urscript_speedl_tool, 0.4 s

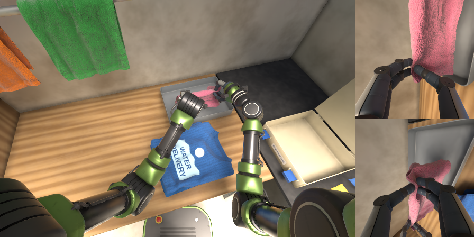R 191 636 567, -34 66 67, 30 75 -58, 1, tips 0 -7 142, 12 11 145, -12 11 146. L 32 636 523, -6 45 89, 3 89 -45, 1, tips 0 6 142, 12 -12 147, -12 -11 146. Base. Head 0 57. Camera 860, 0 84 54, 100 0 0

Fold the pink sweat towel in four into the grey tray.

speedl(in_tool([0.007, -0.010, 0.012, 0.00, 0.00, 0.00]), a=5) # right
rq_move(254) # right
set_thumb([0.000, 0.000, 0.000]) # right
set_index([0.000, 0.000, 0.000]) # right
set_middle([0.000, 0.000, 0.000]) # right
speedl(in_tool([0.002, -0.007, 0.016, 0.00, 0.00, 0.00]), a=5) # left
rq_move(255) # left
set_thumb([0.000, 0.000, 0.000]) # left
set_index([0.000, 0.000, 0.000]) # left
set_middle([0.000, 0.000, 0.000]) # left
set_base([0.000, 0.000, 0.000])
set_head([0.00, 0.00])
